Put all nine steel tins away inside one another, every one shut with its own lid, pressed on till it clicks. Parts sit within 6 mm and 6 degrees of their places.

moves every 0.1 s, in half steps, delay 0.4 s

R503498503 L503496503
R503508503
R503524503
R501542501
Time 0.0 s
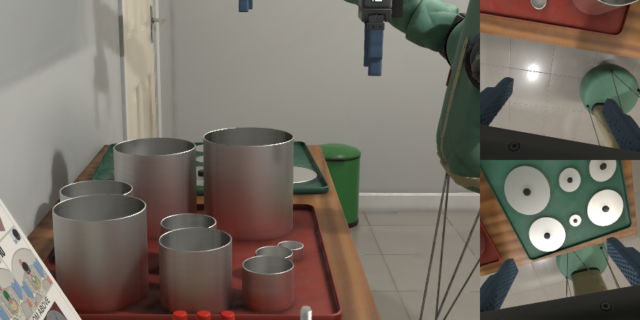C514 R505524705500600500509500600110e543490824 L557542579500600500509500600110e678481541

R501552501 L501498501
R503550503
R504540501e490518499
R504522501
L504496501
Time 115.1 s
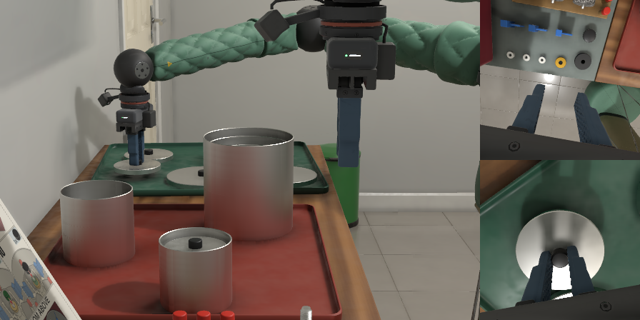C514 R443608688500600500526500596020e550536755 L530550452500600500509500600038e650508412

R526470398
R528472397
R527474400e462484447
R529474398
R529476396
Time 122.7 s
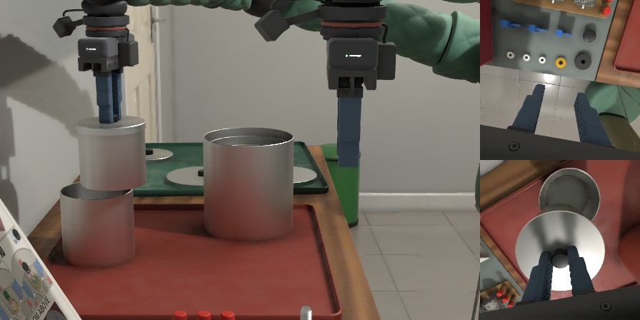C514 R447559557500600500526500596020e516511664 L530550452500600500509500600038e650508412

R500496506
hold
hold
hold
R503506503
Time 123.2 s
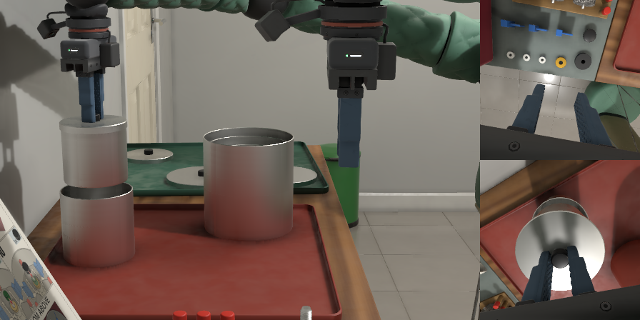C514 R442560562500600500526500596020e516512666 L530550452500600500509500600038e650508412

R503520503
R503532503
R501540501
R501552501
R504564501
R504568501
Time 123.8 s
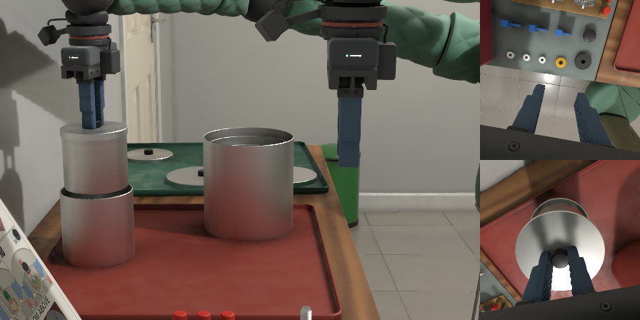C514 R442565562500600500526500596020e515514667 L530550452500600500509500600038e650508412

R503566503
R503556503
R504546501
R503530500
R501520501500500500510
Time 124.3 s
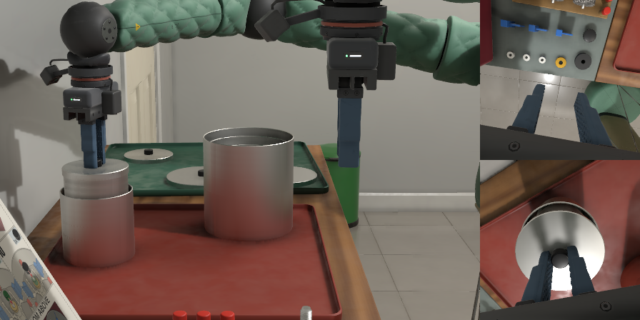C514 R442583562500600500526500596020e513523668 L530550452500600500509500600038e650508412

R503508503500500500507
hold
hold
hold
hold
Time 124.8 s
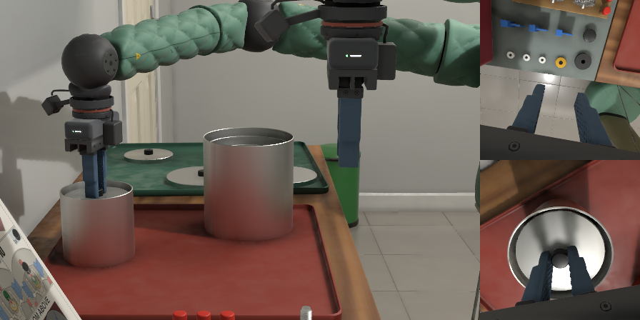C514 R443592562500600500526500596027e513528668 L530550452500600500509500600038e650508412

R501498501
R501494501
R503474503
R504452504e502480482
R503442514
R501446530500500500515
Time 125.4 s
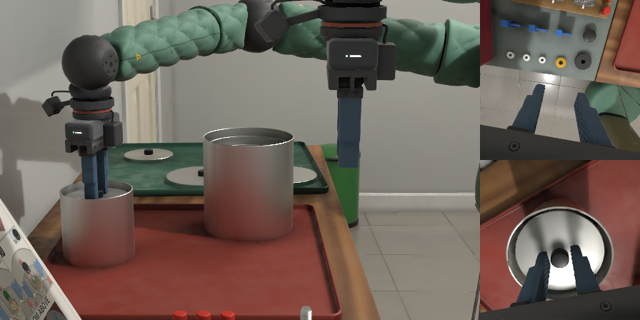C514 R442592562500600500526500596027e512528668 L530550452500600500509500600038e650508412

R501472558
R502496585
R504508603
R502510605
R504512606
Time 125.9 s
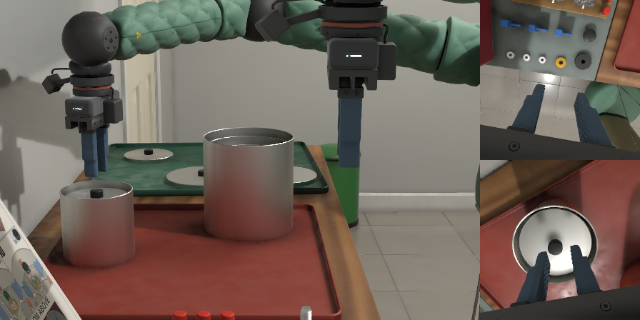C514 R443581568500600500526500596034e514522673 L530550452500600500509500600038e650508412

R504514606e515510572
R502514607e519508574
R502510605
R504512609
R504514606
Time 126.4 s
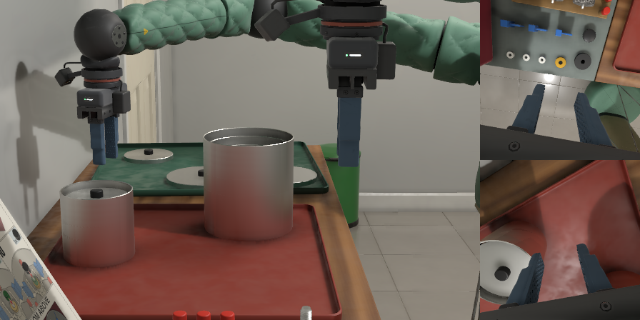C514 R443584593500600500526500596042e518523698 L530550452500600500509500600038e650508412

R502514607
R504512606e529514564
R504512606e531508560
R504512609
R502514607
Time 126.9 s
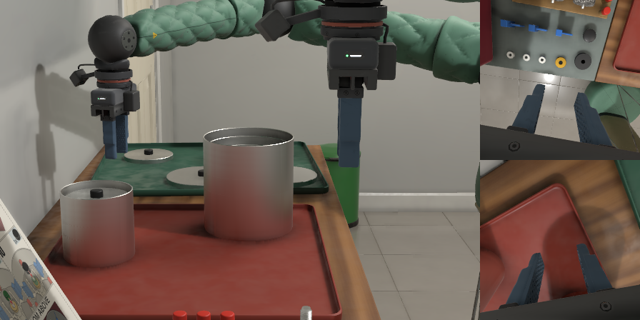C514 R443588621500600500526500597042e526526720 L530550452500600500509500600038e650508412

R501514606
R502514607
R504512606e534514548
R504512609e535512547
R502510607e534512543
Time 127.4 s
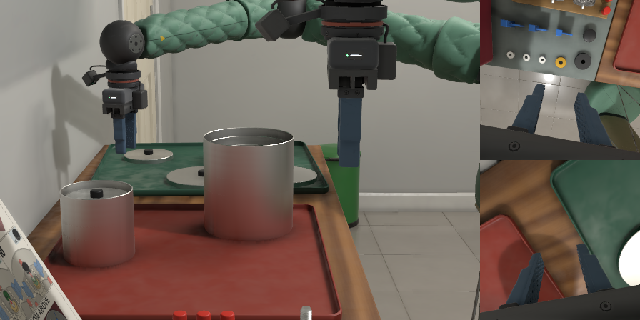C514 R443593653500600500526500596042e537529738 L530550452500600500509500600038e650508412

R504514606e535514541
R502514607
R501512606
R501512606
R504514609
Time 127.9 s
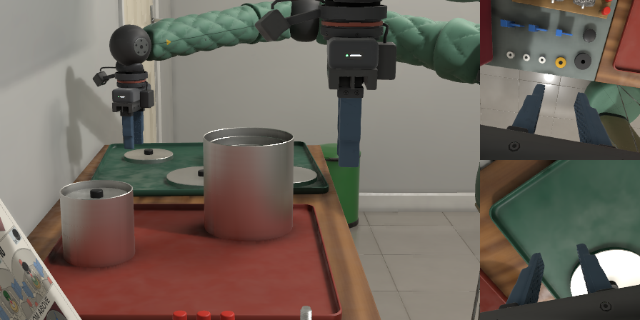C514 R444597678500600500526500597042e548532753 L530550452500600500509500600038e650508412

R504514606e531512528
R504512606e527510524
R502512605e523510520
R504516600
R502516591
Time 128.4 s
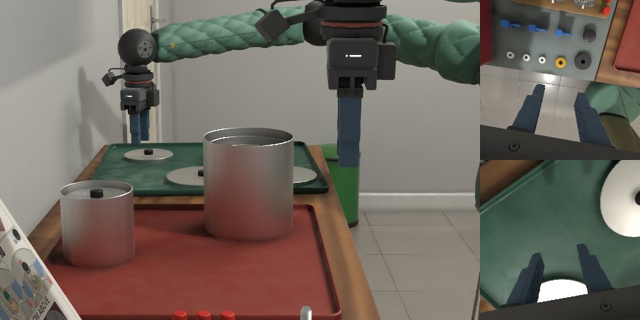C514 R444602709500600500526500596042e558535763 L530550452500600500509500600038e650508412

R502522562
R503524537
R503516517
hold
hold
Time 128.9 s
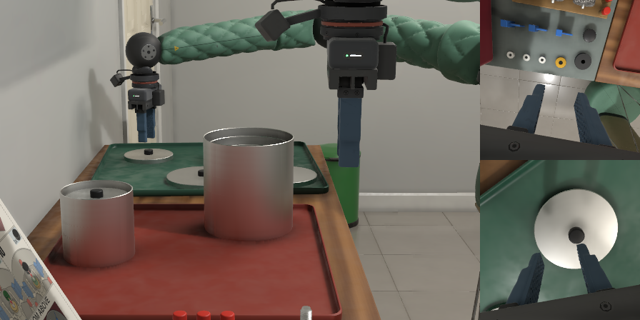C514 R444606732500600500526500596042e565538769 L530550452500600500509500600038e650508412

hold
R501498501
hold
R500500500
hold
hold
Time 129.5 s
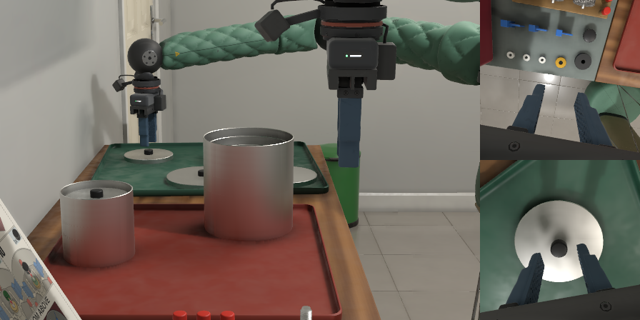C514 R444609735500600500526500596042e566539770 L530550452500600500509500600038e650508412

hold
R504514501
R503528500
R503530500
R501516501
R501506501
hold
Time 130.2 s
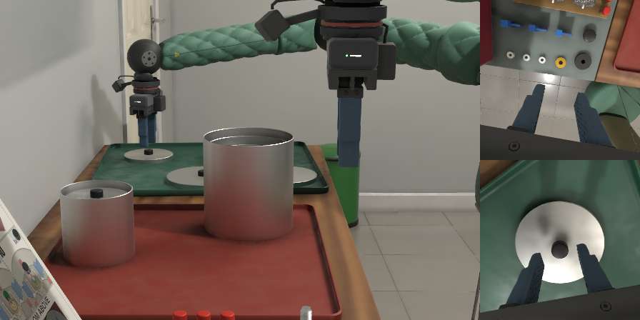C514 R444611735500600500526500596042e565541769 L530550452500600500509500600038e650508412

R503498500499500501460
R503498503499500501460
R503498503500500500460
R501498501500500500476
hold
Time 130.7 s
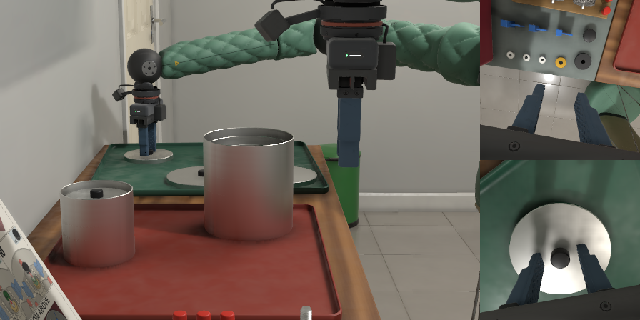C514 R444615735500600500526500596042e565542769 L530550452500600500509500600038e650508412

hold
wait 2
R503482483
R502464462
R500454432e476478479
R502456411e466478472
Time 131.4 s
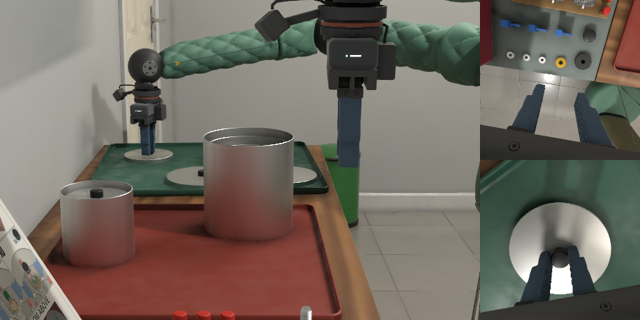C514 R444615735500600500526500596021e565542769 L530550452500600500509500600038e650508412

R502460397e462484467
R501466393500500500500e456486462
R501470393e452488457
R502470391e454486456
R502472391
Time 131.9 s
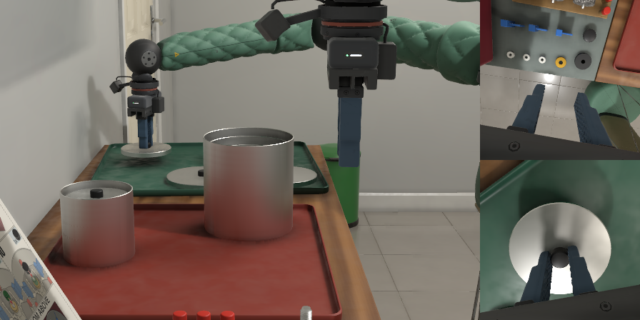C514 R444606718500600500526500596021e560537765 L530550452500600500509500600038e650508412

R501472390
R501474393
R502474388e451484442
R502476388
R501474390
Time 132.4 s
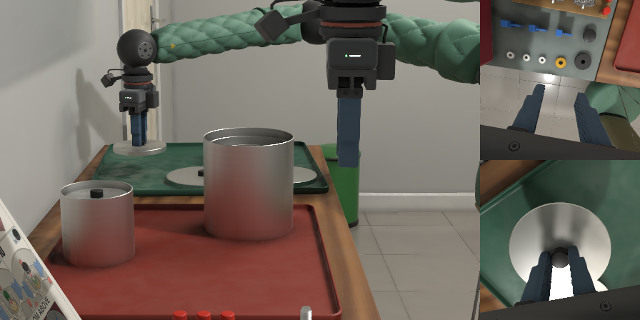C514 R444598687500600500527500596021e550533755 L530550452500600500509500600038e650508412

R502474391
R501476390
R501476393e451488425
R502476391e452486421
R504474390
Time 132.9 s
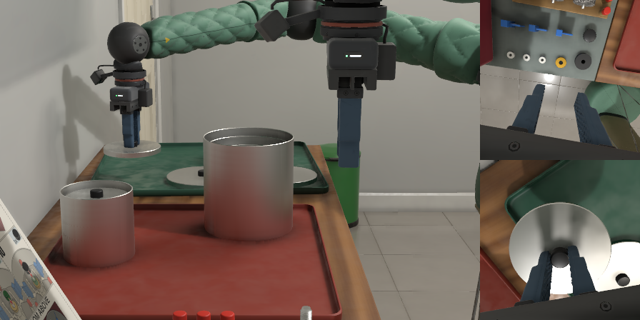C514 R444592656500600500526500596021e538529740 L530550452500600500509500600038e650508412

R501476393
R501474393
R502476391
R501478393e464492406
R501478390e465490399
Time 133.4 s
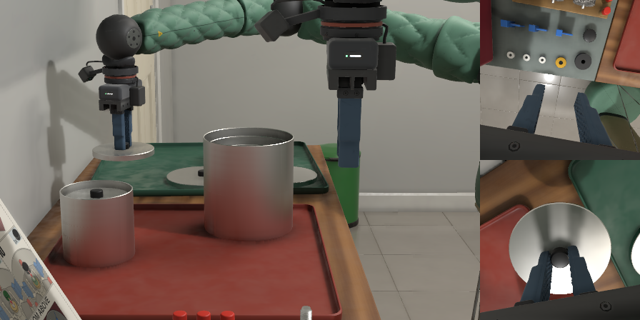C514 R443587629500600500526500596021e527525721 L530550452500600500509500600038e650508412

R502478388
R504480390
R502482391
R502484394
R502490394
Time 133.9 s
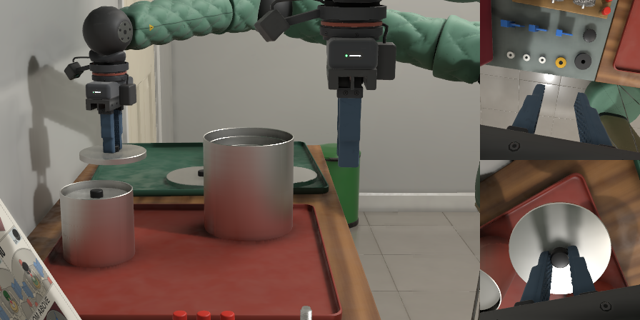C514 R443582600500600500526500596021e519521698 L530550452500600500509500600038e650508412

R502496405
R502506428e489510412
R502512453
R502508482
hold
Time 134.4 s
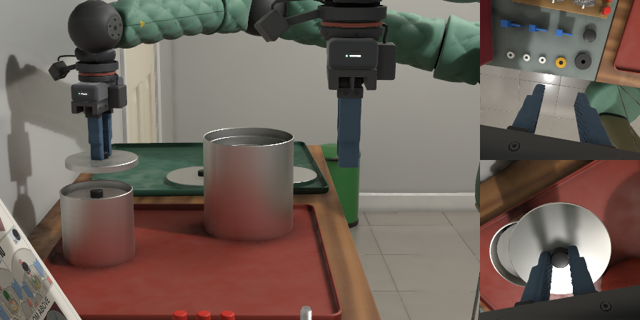C514 R443579568500600500526500596021e514522674 L530550452500600500509500600038e650508412

R503496503
hold
hold
hold
hold
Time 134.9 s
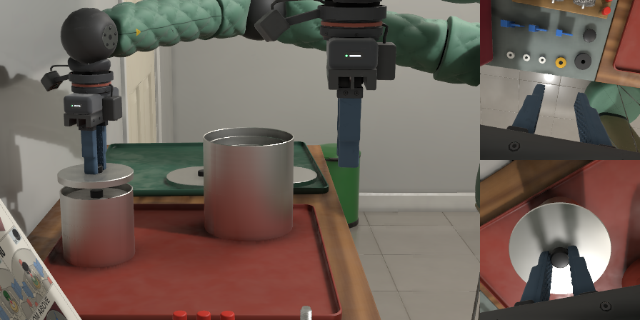C514 R443581562500600500526500596021e514522668 L530550452500600500509500600038e650508412

hold
R503494503
hold
hold
hold
R503508506496500501500
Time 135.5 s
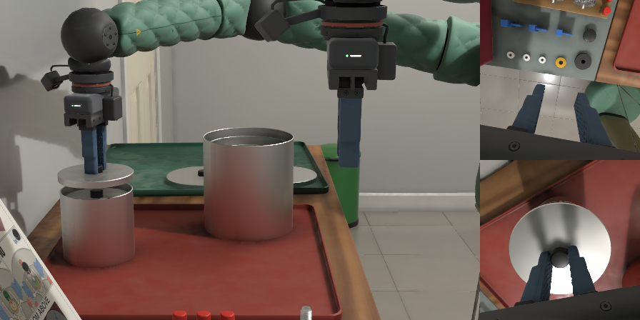C514 R443581562500600500526500596021e514522668 L530550452500600500509500600038e650508412

R504518507493500501500
R503522506493500501500
R503514503
R503508500
R501500499
R500498497
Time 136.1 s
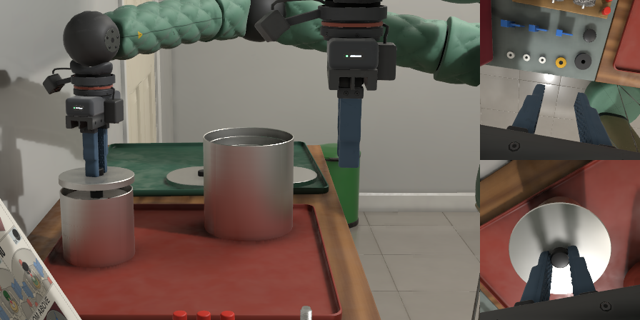C514 R443584562499600497526503596021e513524671 L530550452500600500509500600038e650508412

R500498497
R501500499
R503502497500500500500
R501504499503500500500
R501504499506500500500
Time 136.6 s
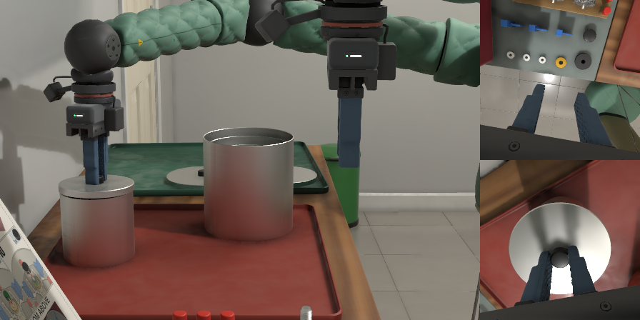C514 R443586562499600496526504596021e513525670 L530550452500600500509500600038e650508412

R501506499504500499500
R503512500
R503520500
R503528500
R503528500
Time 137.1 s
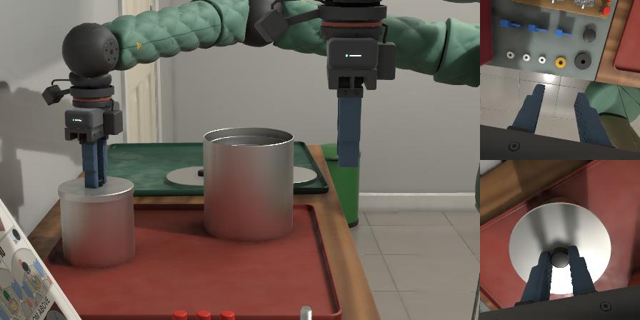C514 R442587561500600500526500596021e513525667 L530550452500600500509500600038e650508412

hold
hold
hold
R503514500
R503500500
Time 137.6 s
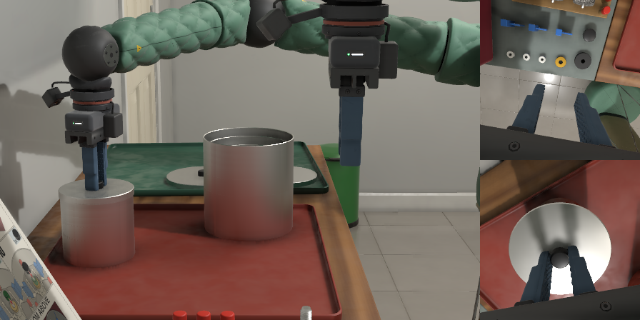C514 R443588562500600500527500596021e513526667 L531550452500600500509500600038e649508412

R503484500
R503466500
R507440501
R511420506
R514402509
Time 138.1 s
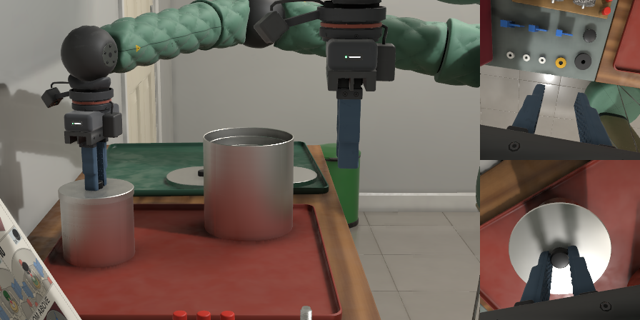C514 R442588561501600501527499596021e513526667 L530550451500600500509500600038e650508412

R515394510
R523394514e511452497
R532396519e514450506
R545396529e515454521
R556410534e517462534
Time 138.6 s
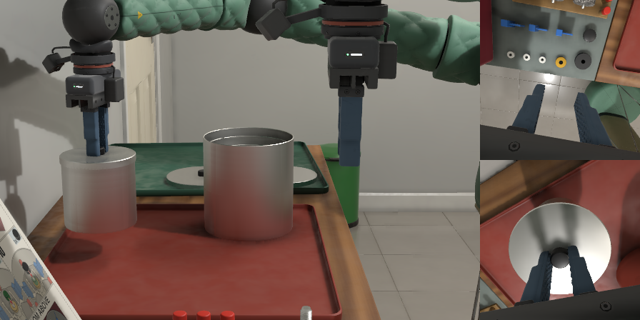C514 R445568563500600500526500596021e515516669 L530550452500600500509500600038e650508412

R570422543e518462547
R579440549e519468554
R585458551e519480562
R590470554e521486567
R593484557e521492569
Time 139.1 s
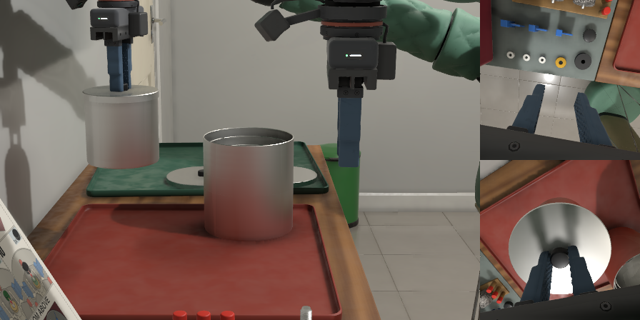C514 R459544571500600500526500596021e520502680 L530550452500600500509500600038e650508412

R597492559e522496571
R594494556e524496567
R590496554e525498562
R582498549e521500552
R570498543e518502544
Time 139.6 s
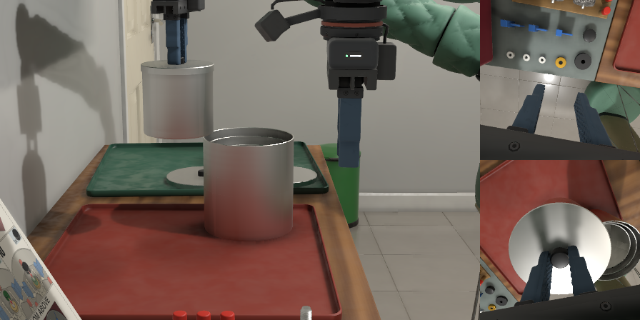C514 R480539584500600500526500596021e528497701 L530550452500600500509500600038e650508412

R558498536e515502535
R548500529
R535500521
R524500516
hold
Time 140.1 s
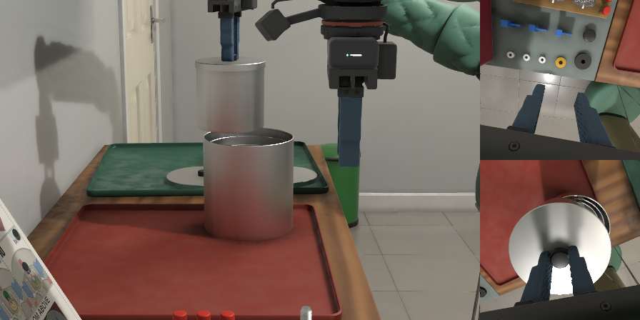C514 R500540595500600500526500596021e535496717 L530550452500600500509500600038e650508412

R506496503
hold
hold
hold
R504504504
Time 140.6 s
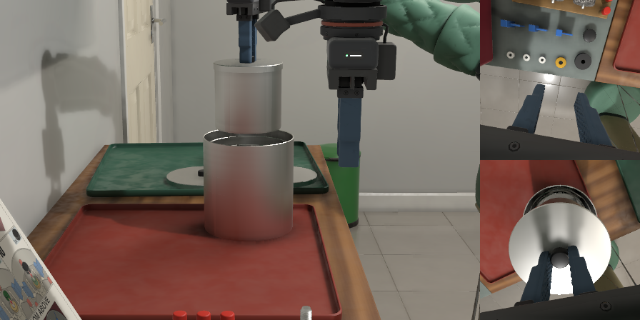C514 R505541598500600500526500596021e537496721 L530550452500600500509500600038e650508412

R506518503
R504534501
R501546501e486524494
R501560501e484530496
R503570503e483536497
R504574501e482540496
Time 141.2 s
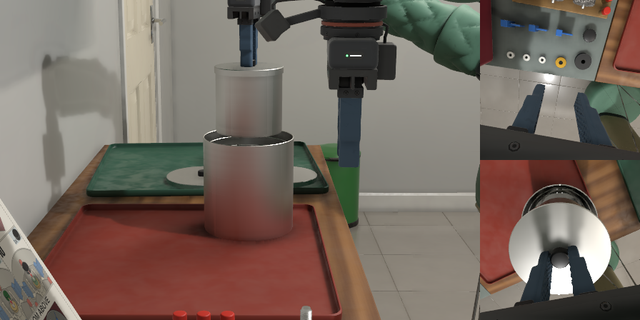C514 R506545598500600500526500596021e536499721 L530550452500600500509500600038e650508412

R503572503e483540497
R503572503e483540494
R503570503e482542490
R504564501e483538491
R504556501e486532491
